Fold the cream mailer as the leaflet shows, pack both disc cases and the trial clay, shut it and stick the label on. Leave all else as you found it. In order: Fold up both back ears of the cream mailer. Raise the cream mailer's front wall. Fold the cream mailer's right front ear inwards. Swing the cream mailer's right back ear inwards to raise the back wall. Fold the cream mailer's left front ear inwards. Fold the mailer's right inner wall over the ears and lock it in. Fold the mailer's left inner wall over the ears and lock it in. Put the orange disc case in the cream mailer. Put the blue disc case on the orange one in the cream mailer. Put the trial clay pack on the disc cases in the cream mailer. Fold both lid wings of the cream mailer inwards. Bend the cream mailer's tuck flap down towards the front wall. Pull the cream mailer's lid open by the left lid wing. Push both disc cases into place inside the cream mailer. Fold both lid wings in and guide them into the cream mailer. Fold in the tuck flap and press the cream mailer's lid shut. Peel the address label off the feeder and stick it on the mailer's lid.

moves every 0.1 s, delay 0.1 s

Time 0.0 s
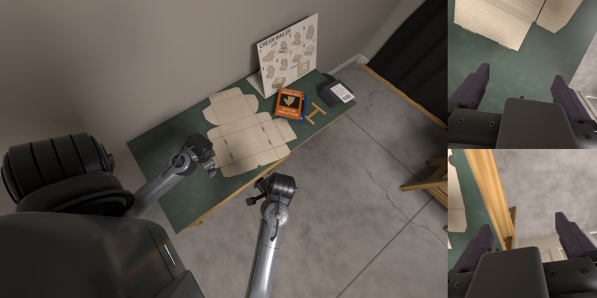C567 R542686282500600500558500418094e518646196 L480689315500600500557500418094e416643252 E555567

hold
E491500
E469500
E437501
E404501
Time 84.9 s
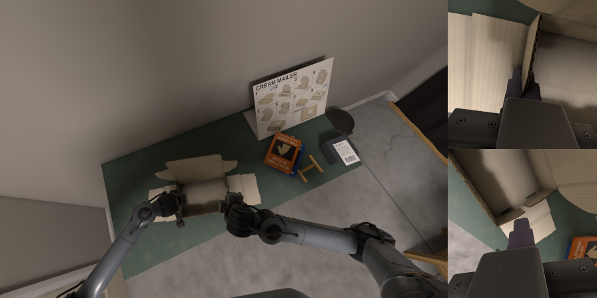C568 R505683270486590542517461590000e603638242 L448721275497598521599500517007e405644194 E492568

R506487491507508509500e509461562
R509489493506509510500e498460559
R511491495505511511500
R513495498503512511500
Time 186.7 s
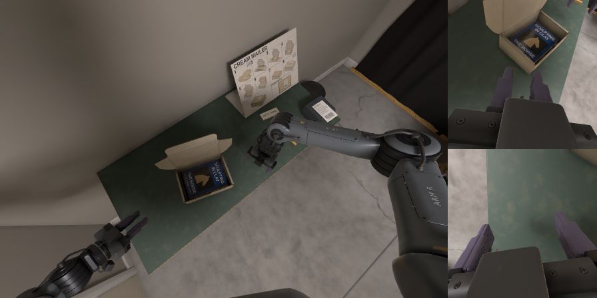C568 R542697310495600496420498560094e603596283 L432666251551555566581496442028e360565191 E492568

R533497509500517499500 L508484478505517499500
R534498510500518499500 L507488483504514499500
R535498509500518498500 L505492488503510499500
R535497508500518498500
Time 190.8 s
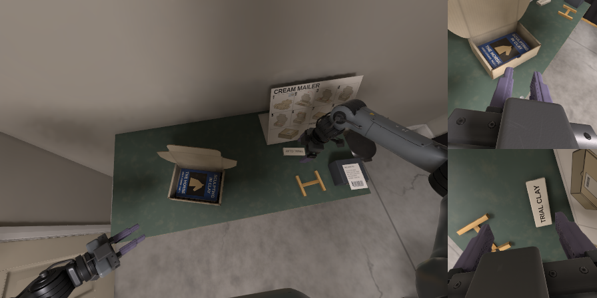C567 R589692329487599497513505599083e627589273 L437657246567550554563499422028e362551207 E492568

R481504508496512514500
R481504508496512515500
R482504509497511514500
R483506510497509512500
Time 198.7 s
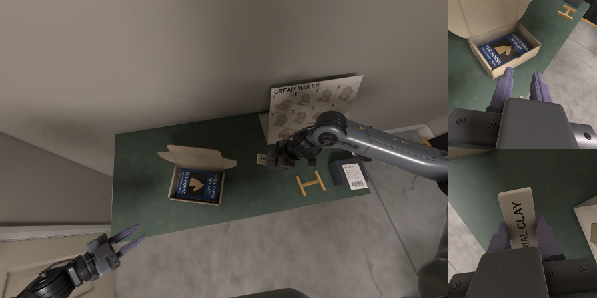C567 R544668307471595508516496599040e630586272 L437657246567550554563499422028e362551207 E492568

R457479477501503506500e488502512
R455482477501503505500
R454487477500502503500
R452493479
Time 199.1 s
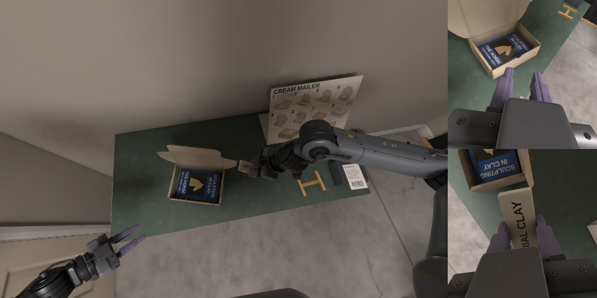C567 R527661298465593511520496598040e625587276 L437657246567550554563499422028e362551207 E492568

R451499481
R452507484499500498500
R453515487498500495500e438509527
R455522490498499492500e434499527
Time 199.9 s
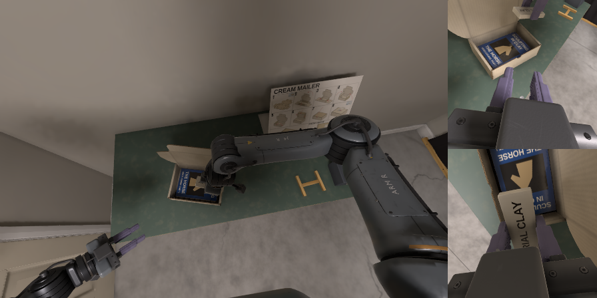C567 R487676287481598505517498599040e575593297 L437657246567550554563499422028e362551207 E492568

R468537500497497488500e435512488
R473532501497497490500e444509485
R479525502498498492500
R489514501
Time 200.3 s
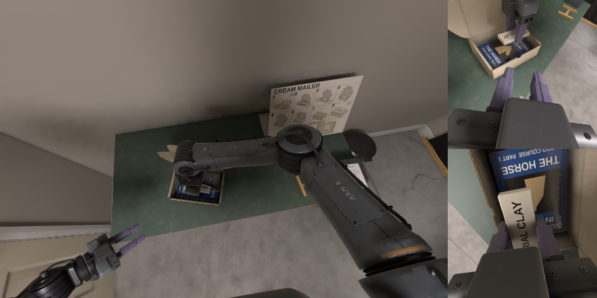C567 R473692288499600499512501599040e542597291 L437657246567550554563500422028e362551207 E492568

hold
hold
R500499500500500500500
R500501501
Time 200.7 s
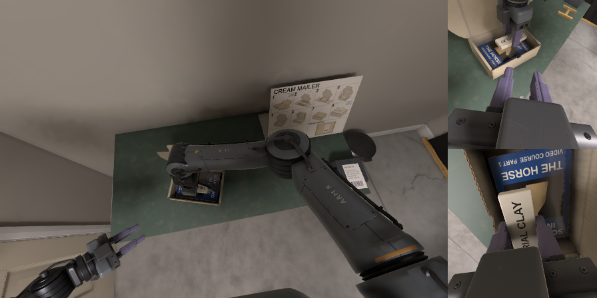C568 R471699287499600500512500599040e539603290 L435663246567550554563499422028e361557207 E492568

R501508503
R501516504
R500523504
R501526505
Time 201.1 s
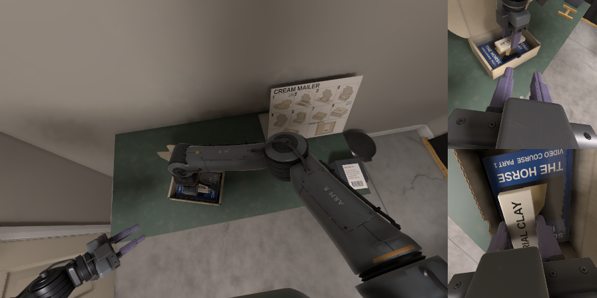C568 R471704289500600499512501599040e539605289 L435663246567550554563499422028e361557207 E492568

R501524504
R501519504
R500514502
R500509501501500500516
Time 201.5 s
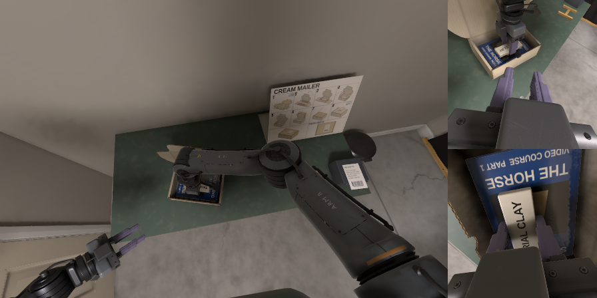C568 R472714291500600500512501599040e537610286 L435663246567550554563499422028e361557207 E492568

hold
R500501500
hold
hold
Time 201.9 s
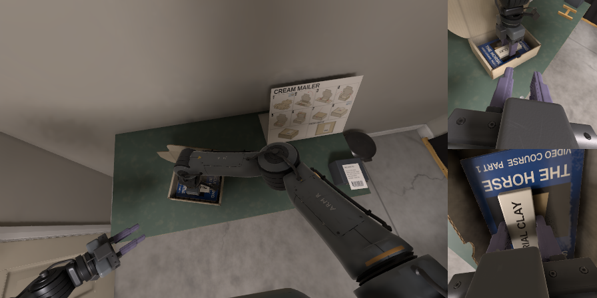C568 R472716291500600500512500599049e536611284 L435663246567550554563499422028e361557207 E492568

hold
R500498500
R500491499
R500483499
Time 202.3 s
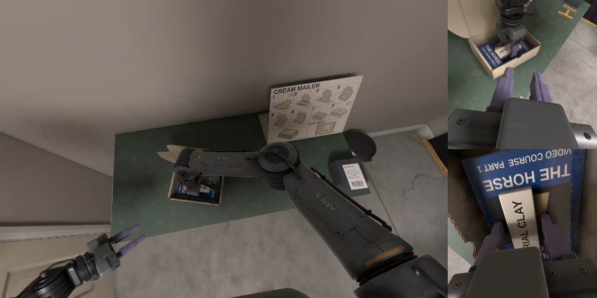C568 R472715290500600500512500599056e536611285 L435663246567550554563499422028e361557207 E492568

R500477499
R500473498
R500475498e502485509
R499480499e500489506
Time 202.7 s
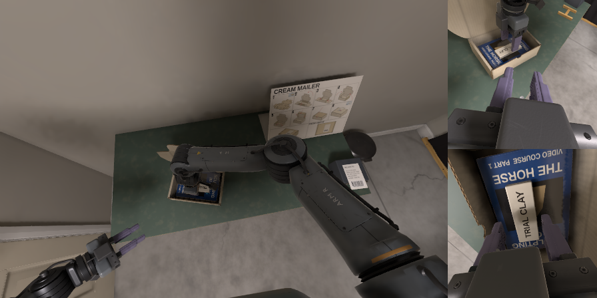C568 R472703290499600501512500599056e539605289 L435663246567550554563499422028e361557207 E492568

R500489499e500495503
hold
hold
hold
B500501499
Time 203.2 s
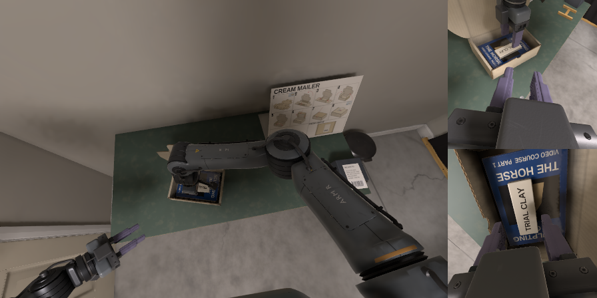C567 R473694290500600500512500599056e540598290 L437657246567550554563499422028e362551207 E492568

B498505492
B494513480
B489523465
B485532452
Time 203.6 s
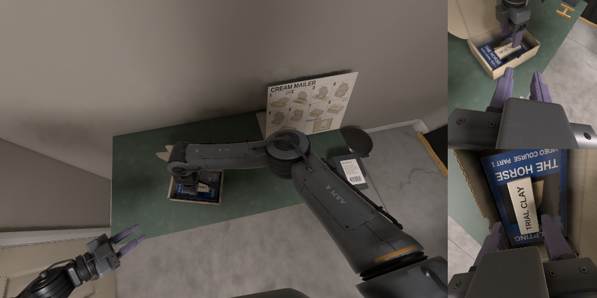C567 R473694289500600500515500599056e540598287 L435657247569550552561499420028e360551209 E492568

B483538442
B482543435
B481546430
B480547429
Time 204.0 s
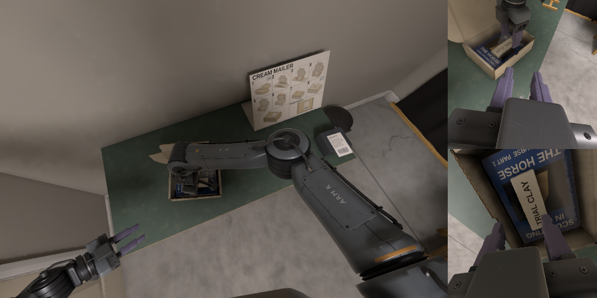C569 R470699283500600500515500599056e538602284 L433661240569550552561499421028e360556200 E492568

B481546431
B482542437
B484536445
B487529455
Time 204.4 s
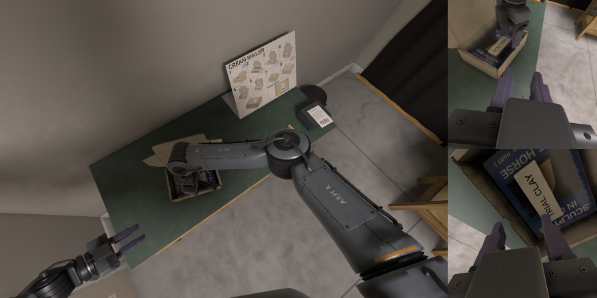C569 R468699282500600500517500599056e536602280 L430662241570550551559499419028e354556205 E492568

B491520468
B495511482
hold
hold
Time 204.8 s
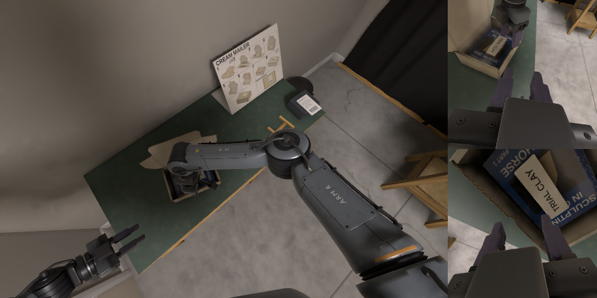C568 R472697292500600500510500599056e540600294 L436659248566550555564499423028e363554207 E492568

hold
hold
hold
hold
R500499498498500501500
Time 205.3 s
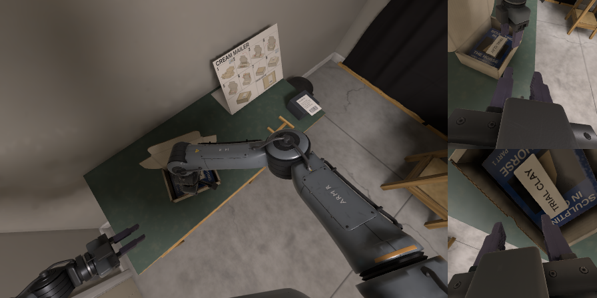C568 R472697292500600500510500599056e539600294 L436659248566550555564499423028e363554207 E492568

R499496495495499503500e510505501
R498493493493498506500e517509502
R497489492491497509500e524511502
R497483495489497512500e531512502
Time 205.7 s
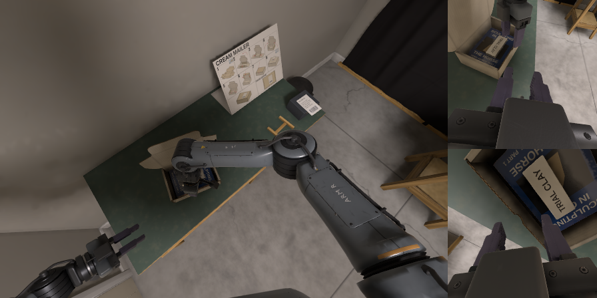C568 R471694289493599492508508599056e544602294 L436659248566550555564499423028e363554207 E492568

R499477500488497515500e538514501
R503472507490497517500e543516498
R507468514493497519500e547515495
R513465522496497520500e550514492
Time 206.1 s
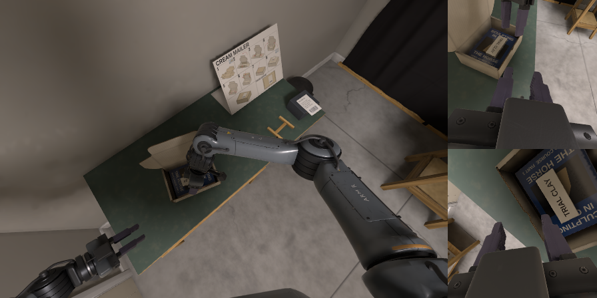C568 R472681292468591475497526597056e565609294 L436659248566550555564499423028e363553207 E492568

R521463530499498521500e551512490
R528462534503499520500e551510487
R533463536506499518500e548507485
R537465535508499515500e544504485
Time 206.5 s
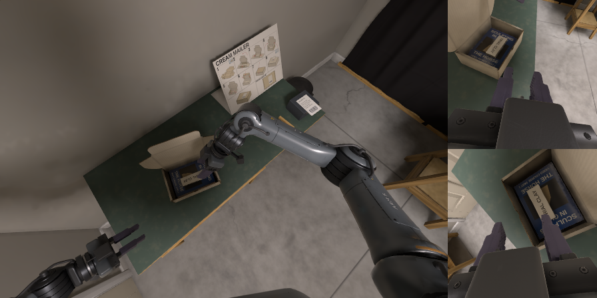C567 R479667302445580477491522597056e579613285 L433659246568550553562499422028e358554208 E492568

R537468531510500512500e539501485
R534473526510500509500e533499485
R529479520508499507500e526498488
R522485514506499505500e518499491
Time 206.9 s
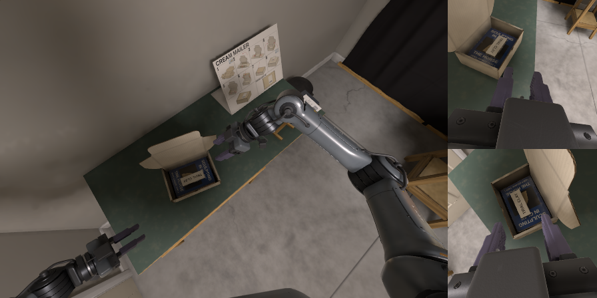C567 R495654314432573488488506599056e597614279 L433659246568550553562499422028e358554208 E492568

R513491508504500502500
hold
hold
hold
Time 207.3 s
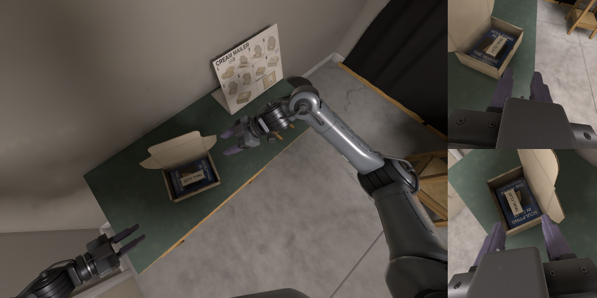C567 R500650317430571491488501599056e602613276 L433659246568550554562499422028e358554208 E492568

hold
R498510508501500501496e501496503 L495507506501502504516
R497521518e497495506 L489515514503505508500
R497528528 L483521521505507511500
R495531532 L479525526506507513500
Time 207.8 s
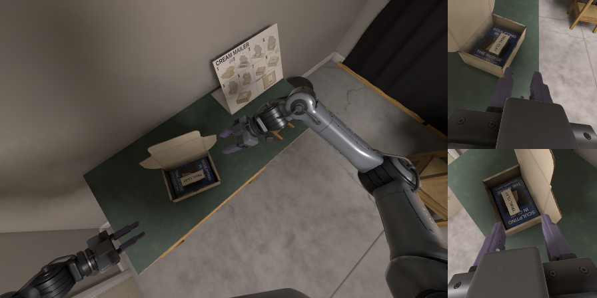C568 R501656326430571489485500599052e602612285 L433664252565554554560507420035e362556206 E492568

R496529530500500500496 L476528530507507514500
R498522523499500500500 L476529533507506513500
R499512513500501499496 L476526537506505512500
L477521539503505512500
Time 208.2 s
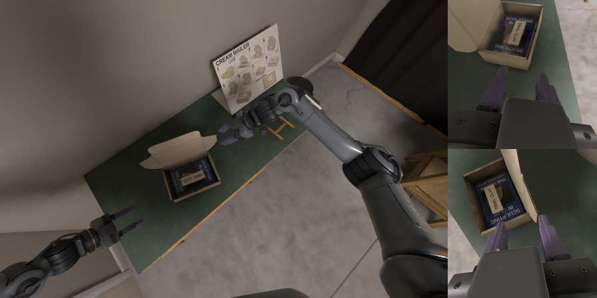C568 R499667337430570488484501599044e593611289 L423676266559561553549526417044e362569196 E492568

R500500500500500500500 L481513538500504509500
L485506536497503506500e511549483
L490500534494503503500e510542501
L495493534491503500500e509537517
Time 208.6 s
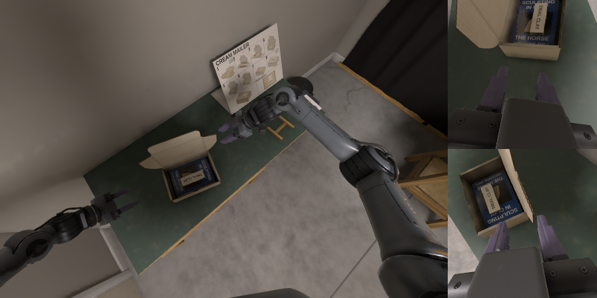C568 R499668338430570488485501599044e593611289 L415681281554567551541532414044e365586188 E492568

L497488534489503498500
L499482534488502496500
L502477534487501493500
L503477530487500493500
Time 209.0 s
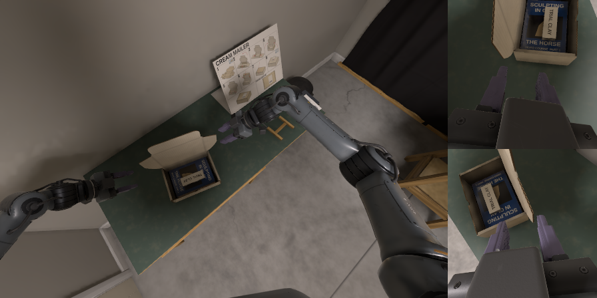C568 R499668338430571489485501599044e593611289 L413675298559572537539514409044e370602204 E492568

L503480524489500494500
R500500500 L502488513494500496500
L501496504
hold
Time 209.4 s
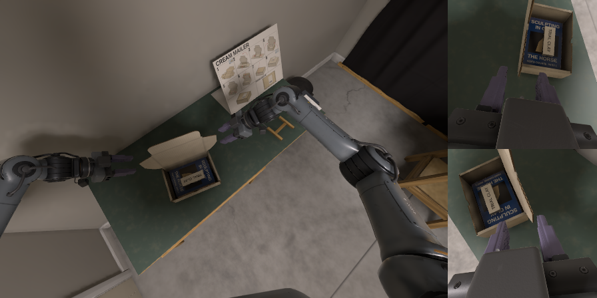C567 R498668335430571491487501599044e591611283 L412668305566570526537499407044e368605215 E492568

hold
hold
L500500500
R500500501500498500500 L501501500
R499500504500494500500 L504503501
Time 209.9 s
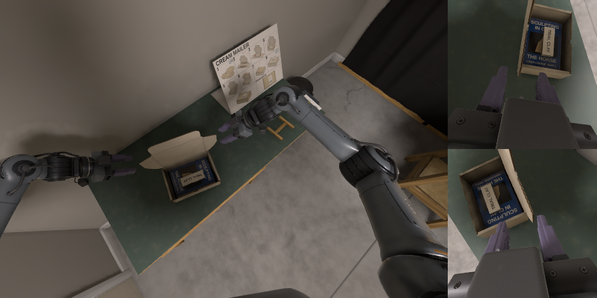C568 R499668338430570488484501599044e593611289 L414668306565571528540500408044e372605214 E492568

R497501507500489500500 L507506502499499500500
R496502508500486500500e470475523 L509509503
R494503507500486500500e466472523 L511511503
R492508504500490500500e467480516 L513513504
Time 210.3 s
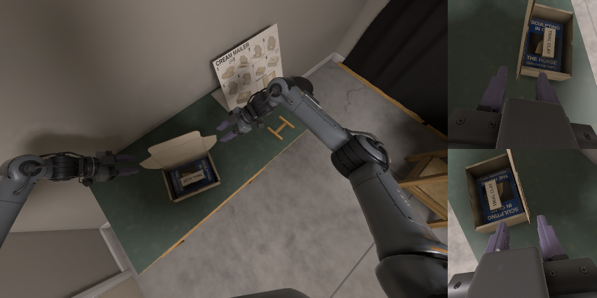C568 R497669340433570476467501595044e580602298 L417671307565571528541499409044e374608216 E492568

R487514499500494500500e472490508 L513514505
R483519494 L512513505
R482519493 L510512505
R484518492 L509509504
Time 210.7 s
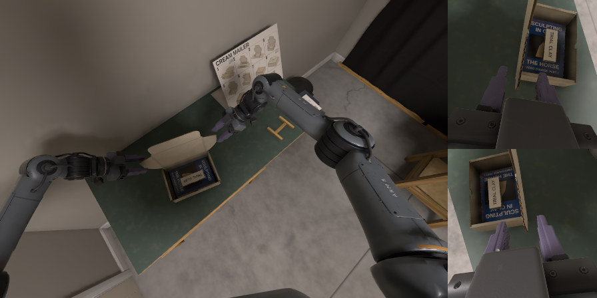C568 R492674340435570471460501592044e572600299 L422676309565571528540499409044e376611218 E492568

R489512495 L507506503
R494506498 L503503501
hold
R500500500
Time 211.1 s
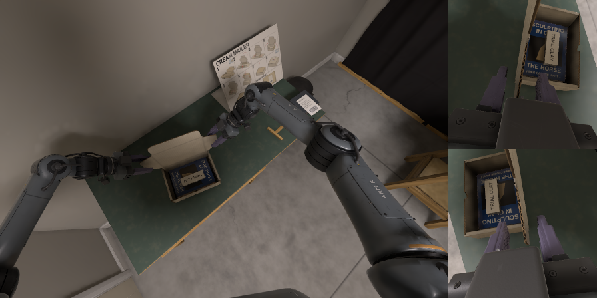C568 R487679338435570471460501592044e567602298 L425679310565571528540499409044e378613219 E492568

R501500500500500500460 L500500500500500500460
R500500500500500500460 L500500500500500500460
R500500500500500500460 L500500500500500500460
hold
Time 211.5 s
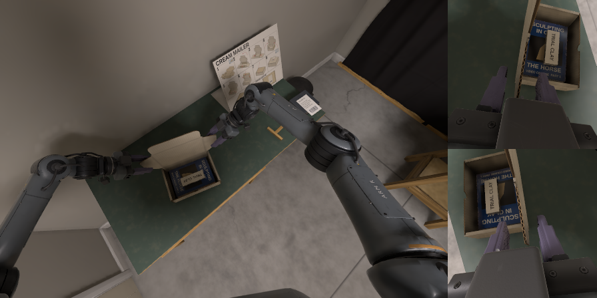C568 R487679338435570471460501592044e567602298 L425679310565571528541499409044e378613219 E492568

L500500500500500500460
R500500500500500500467 L500500500500500500472
hold
hold
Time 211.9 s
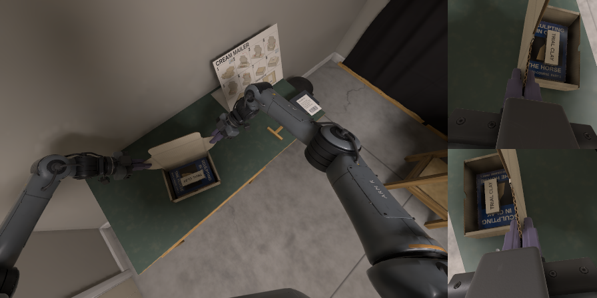C568 R487679338435570471460500592006e567602298 L425679310565571528541499409006e378613219 E492568

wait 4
R500500498500505499500 L501500499500495500500
R500500496500510499500 L502500497500489500500
R501501494500515500500 L503500495500485500500
R501500495500518501500 L503500495501482500500
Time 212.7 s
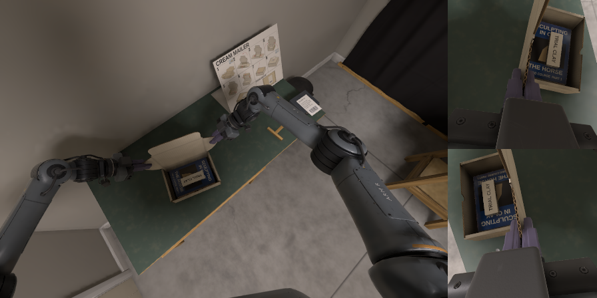C568 R487679337434571476467501594006e574606296 L425679310562571533548499412006e377613215 E492568

R501500494500519501500 L504500495501481500500
R500500494500519501500 L504500496500481500500
R500500494501519501500 L505500496501481500500
R499500494501519502500 L505501496501481500500
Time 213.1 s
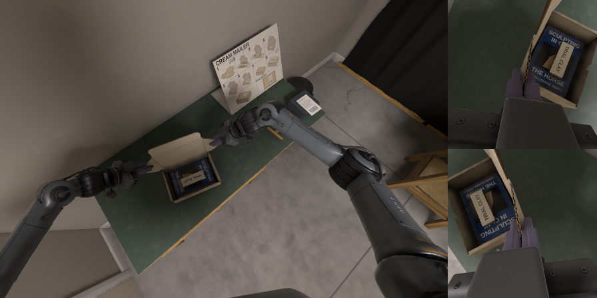C568 R488679335430571499498500600006e592618284 L427679308548571551572501431006e377614199 E492568

R499500493501519502500 L505501496501481500500
R498500494501519502500 L505501497501481500500
R498501494501519502500 L506501497502481500500
R497501494501519502500 L506501497502481500500
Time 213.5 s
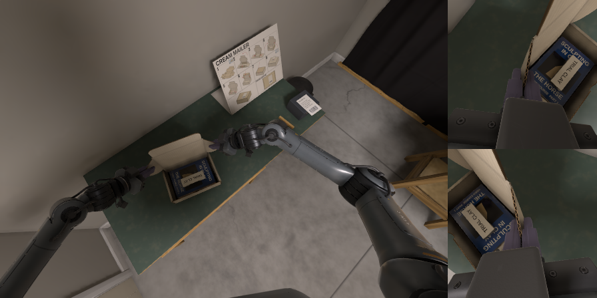C568 R488679332431570518523498597006e598623277 L428679306534570563587502451006e379616192 E492568

R497501494502518502500 L507502497503481500500
R497501494502518502500 L507502498503481500500
R497501494502519502500 L507502498503482500500
R496501494502519503500 L507502498503482500500
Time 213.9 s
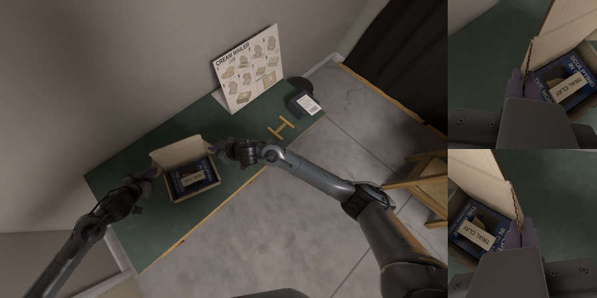C568 R488680329438567541553497585006e600631265 L431680304511567573598504482006e390626183 E492568

R496501494502518503500e495512485 L507502498503482499500
R496501494503518503500e492511488 L507502498503481499500
R495501494503518503500 L507502499504481499500
R495502494502518503500 L507502499504482499500
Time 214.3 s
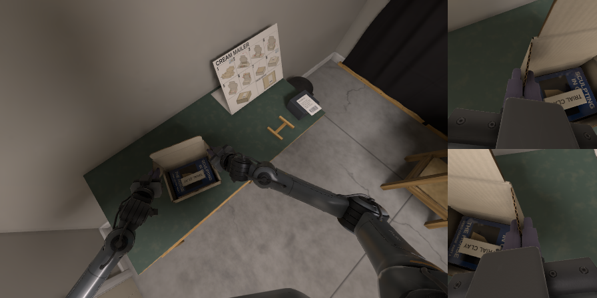C568 R486680326450563559575498566006e597637259 L434680303490563577599503511006e405637180 E492568

R495502495502518503500 L507502499504482500500
R496502495503518503500 L507503499504482499500
R497502495503515503500 L507503499503484499500
R497502496503512503500 L505503499503488500500
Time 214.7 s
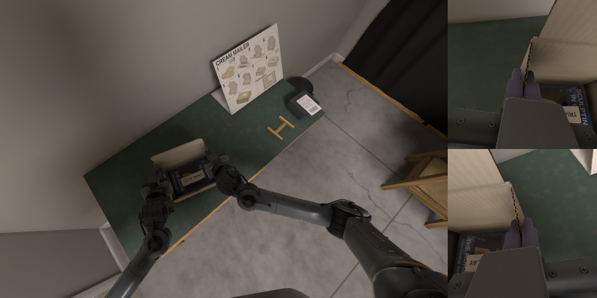C568 R485681324465559573590500543006e587640258 L436680303470558575593500537006e424646183 E492568

R499503496505507503500 L505504497505493501500
R500505494508502503500 L504506494508498503500
R502507492512500504500 L505508492511500504500
R503508490514500506500 L505510490513500505500
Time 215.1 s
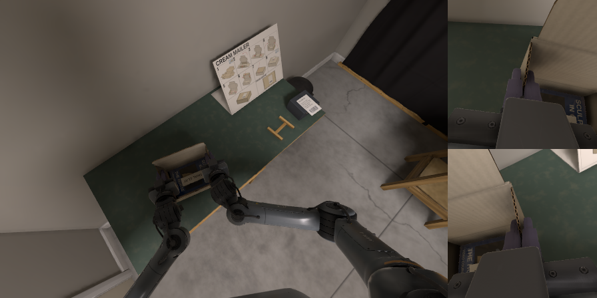C568 R485682322468549581594502535006e584642256 L438682301461548578589499545006e428646181 E492568

R504510489515500506500e496504490 L505511490514500506500e501498494
R504511490515500506500 L505512490514500506500e503500498
R503511492515500506500 L505513491514500506500
R503511492514500506500 L505513492514500505500
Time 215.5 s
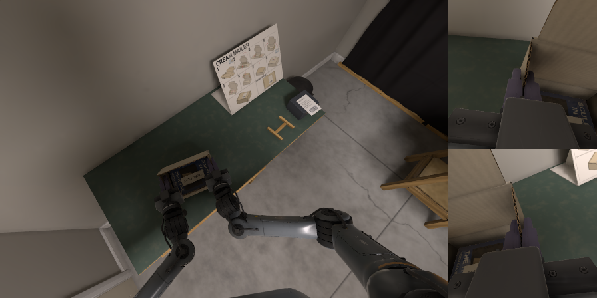C567 R485686315467529590594503533006e579644247 L437685295460528587591498542006e424646178 E492568

R502509493512500505500 L505511493511501504500
R502507494509500504500 L504509495508500503500
R501503497505500502500 L502506497505500502500
R500501499
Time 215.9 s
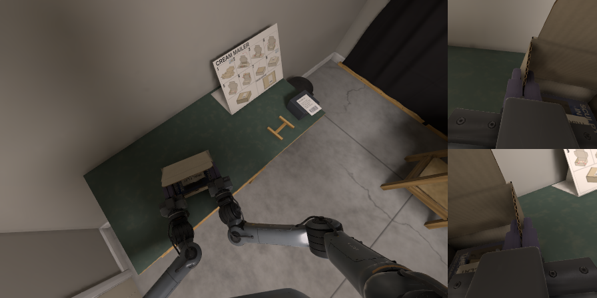C568 R488690315463507593593504537006e576647246 L441690294456507590590497544006e435647181 E492568

hold
hold
R500500500500500500524
hold
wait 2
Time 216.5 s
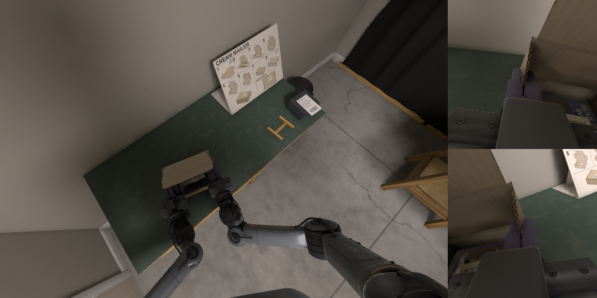C568 R488690314463507593593504537006e576647246 L441690294456506590590497544006e435647181 E492568

hold
hold
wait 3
R500500499
R501500497
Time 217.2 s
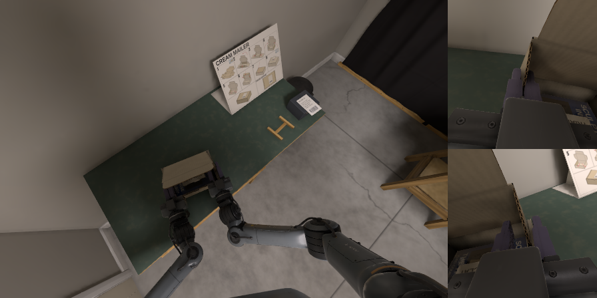C568 R488690315463507593593504537030e576647246 L441690294456506590590497544006e435647181 E492568

R505500489500499499500
R509499480
R514497472500498499500e521501483
R517493469499497498540e530499480
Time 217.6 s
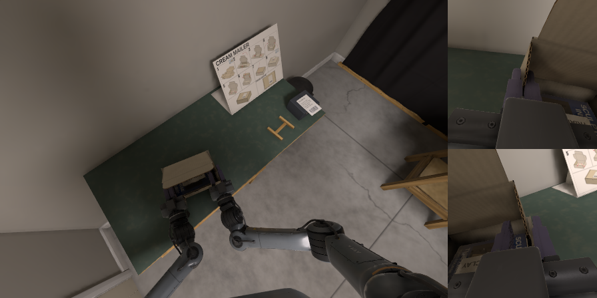C568 R490690310462507592593503538030e579647244 L441690294456506590590497544006e435647181 E492568

R519486477496494497500
R519480488493491496500
R520475497490489495500 L501502501499500499500
R520471500488487495500
